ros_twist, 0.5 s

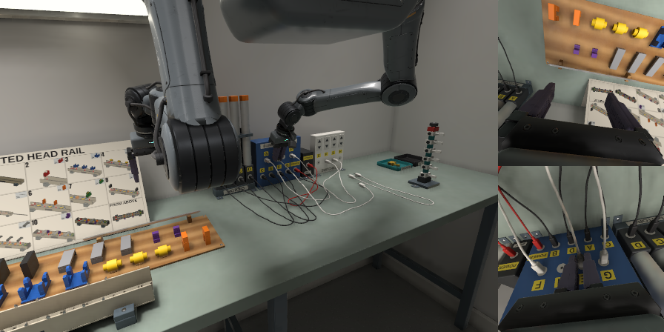R 470 -201 131, 43 0 -90, 0 100 0, 14. L 315 290 203, 25 0 -97, 0 100 0, 94. Base. Camera -412 326 428, 87 -39 -31, -42 -91 -5

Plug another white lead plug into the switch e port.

right_twist: {linear: {x: -0.006, y: 0.001, z: 0.013}, angular: {x: 0.01, y: 0.01, z: 0.00}}
right_gripper: {position: 0.020}
left_twist: {linear: {x: 0.000, y: 0.000, z: 0.000}, angular: {x: 0.00, y: 0.00, z: 0.00}}
left_gripper: {position: 0.094}
cmd_vel: {linear: {x: -0.001, y: 0.000}, angular: {z: -0.001}}
